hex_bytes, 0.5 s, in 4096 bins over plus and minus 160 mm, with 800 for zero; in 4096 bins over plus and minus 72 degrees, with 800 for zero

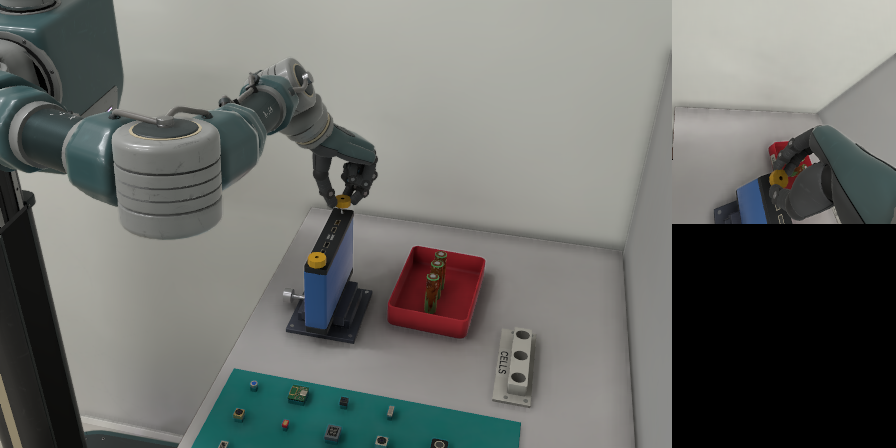R 11 602 1024, 0 100 1, 85 -1 53, 16, tips 15 31 124, 24 61 125, 6 63 125, -10 42 56, -22 42 51. Base. Camera 1568, 0 54 84, 100 0 0

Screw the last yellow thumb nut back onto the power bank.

7FB8128868037FC8B8FC37EF7F580A800800800800800800800800800800800800800800800
